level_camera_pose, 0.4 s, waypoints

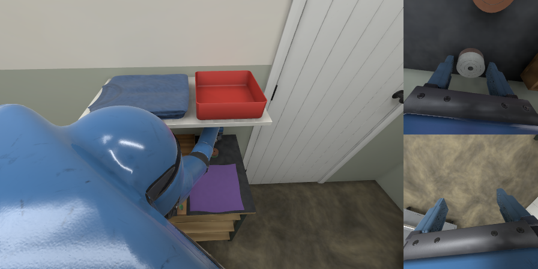R 627 783 -88, 0 100 0, -62 0 78, 94. L 75 747 700, 0 98 18, -100 0 0, 63. Head 52 46. Camera 776, 0 72 70, 100 0 0
R657696228500600500438500578094 L519687425500598518400500500063 E500500

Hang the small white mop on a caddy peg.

L519687425501598518400501500059 E499500
